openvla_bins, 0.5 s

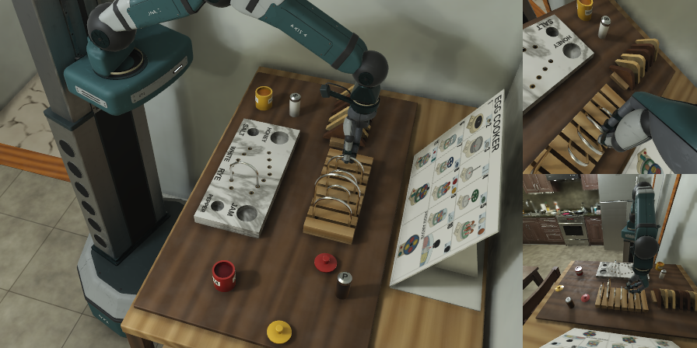R 204 -41 1326, -18 96 20, 25 -15 96, 2, tips 15 36 125, 21 51 126, 4 54 125. Base. Camera 1066, 0 -68 -73

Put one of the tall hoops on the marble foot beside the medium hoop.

127 108 107 128 128 128 0 128 128 128 128 128 128 128 128 128 128 128 128
